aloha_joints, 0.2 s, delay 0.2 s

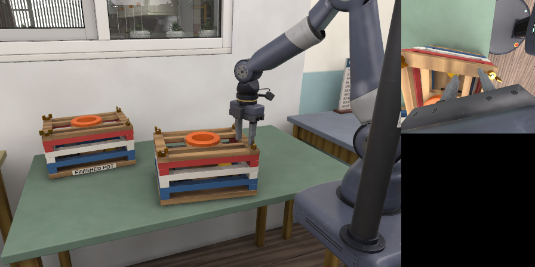R joints -32 24 99 0 56 -76, 387 205 184, 0 0 -100, -95 -31 0, 46. Torso joints 499. Base. Camera -453 674 549, 88 -33 -34, -35 -94 0
[-0.557, 0.421, 1.736, 0.002, 0.983, -1.333, 0.42, 0.499, 0.000, 0.000, 0.000]

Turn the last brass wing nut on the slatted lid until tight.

[-0.549, 0.390, 1.781, 0.001, 0.972, -1.422, 0.42, 0.499, 0.000, 0.000, 0.000]
